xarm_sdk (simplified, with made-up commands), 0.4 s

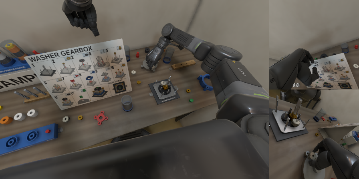R 516 -238 37, 6 5 -100, -57 82 0, 14, tips 15 26 125, 15 66 126, 6 44 74, -10 40 66, -22 39 60. L 458 57 343, 0 -1 -100, -91 -42 0, 6, tips 17 -32 106, 18 -62 108, 6 -44 75, -10 -40 66, -22 -39 59. Base. Head -12 59. Camera 72 -15 565, 48 -11 -87, -21 -98 1
right.set_servo_cartesian([516.3, -238.0, 37.3, 180.0, 4.5, -145.1])
right.set_gripper_position(120)
right.move_thumb(15.1, 26.4, 124.8)
right.move_index(15.0, 66.3, 126.2)
right.move_middle(6.3, 43.5, 74.3)
right.move_ring(-9.7, 40.2, 65.9)
right.move_little(-21.7, 39.5, 59.8)
left.set_servo_cartesian([457.8, 56.8, 343.2, 179.9, -0.4, -65.1])
left.set_gripper_position(50)
left.move_thumb(17.3, -32.3, 106.5)
left.move_index(18.0, -62.3, 107.8)
left.move_middle(6.3, -43.6, 74.5)
left.move_ring(-10.1, -40.1, 66.2)
left.move_little(-21.7, -38.9, 59.4)
base.move(0.0, 0.0, 0.0)
head.move(-11.9, 58.9)

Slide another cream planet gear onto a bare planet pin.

right.set_servo_cartesian([516.3, -237.9, 37.3, 180.0, 4.5, -145.1])
right.set_gripper_position(0)
right.move_thumb(15.5, 33.5, 122.7)
right.move_index(15.9, 58.0, 123.4)
right.move_middle(6.3, 43.5, 71.8)
right.move_ring(-9.7, 40.2, 63.4)
right.move_little(-20.7, 39.5, 57.8)
left.set_servo_cartesian([457.8, 56.9, 343.1, 179.9, -0.4, -65.1])
left.move_thumb(17.3, -32.1, 106.6)
left.move_index(18.0, -62.4, 107.8)
left.move_middle(6.3, -43.3, 74.1)
left.move_ring(-10.1, -40.2, 66.4)
left.move_little(-20.8, -38.8, 59.3)
base.move(-0.1, 0.0, 0.0)
